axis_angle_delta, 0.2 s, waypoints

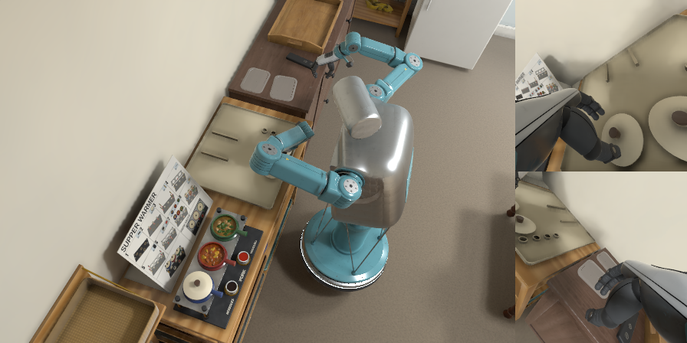R 355 -438 178, 0 0 -100, 99 16 0, 37, tips 15 21 124, 24 73 125, 7 73 125. L 429 38 78, 0 1 -100, -91 -42 0, 62, tips 15 -8 125, 22 -85 126, 4 -85 125. Base. Camera 172 1103 1579, 17 -54 -82, -94 -33 3

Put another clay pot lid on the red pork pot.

right position: 0.0 0.0 0.0; rotation: 0.20 -0.14 0.97 0.3; gripper: 3.7; thumb: 0.0 0.0 0.0; index: 0.0 0.0 0.0; middle: 0.0 0.0 0.0
left position: 0.1 0.1 -0.5; gripper: 5.4; thumb: 0.0 -0.5 0.0; index: -0.1 0.5 0.0; middle: 0.0 0.5 0.0
base: 0.0 0.0 0.0
